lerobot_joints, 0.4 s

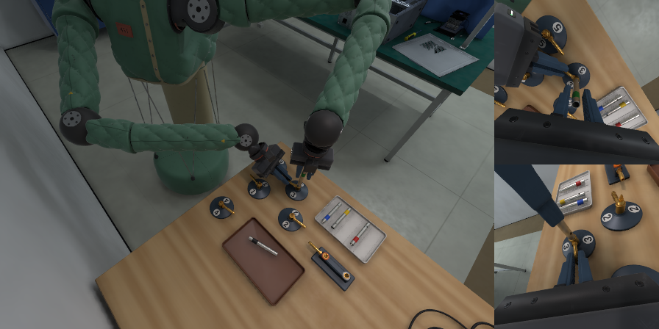R joints 71 -20 -96 83 37 -46 60, 499 638 31, 23 76 -60, 89 -42 -19, 8. L joints 30 105 -43 116 96 -73 -163, 515 681 105, 0 -1 -100, -1 100 -1, 23. Torso joints 598. Camera 946 575 735, -56 -10 -82, -20 98 2
{"right_j1.pos": 71.2, "right_j2.pos": -20.3, "right_j3.pos": -95.7, "right_j4.pos": 83.2, "right_j5.pos": 36.9, "right_j6.pos": -45.9, "right_j7.pos": 60.2, "right_grip.pos": 7, "left_j1.pos": 29.6, "left_j2.pos": 104.8, "left_j3.pos": -42.7, "left_j4.pos": 115.9, "left_j5.pos": 96.5, "left_j6.pos": -73.4, "left_j7.pos": -163.1, "left_grip.pos": 21, "t1.pos": 597.7}

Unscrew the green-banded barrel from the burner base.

{"right_j1.pos": 71.2, "right_j2.pos": -20.4, "right_j3.pos": -95.7, "right_j4.pos": 83.2, "right_j5.pos": 36.9, "right_j6.pos": -46.0, "right_j7.pos": 60.2, "right_grip.pos": 0, "left_j1.pos": 29.5, "left_j2.pos": 104.5, "left_j3.pos": -42.4, "left_j4.pos": 115.8, "left_j5.pos": 96.4, "left_j6.pos": -73.7, "left_j7.pos": -162.9, "left_grip.pos": 0, "t1.pos": 597.7}
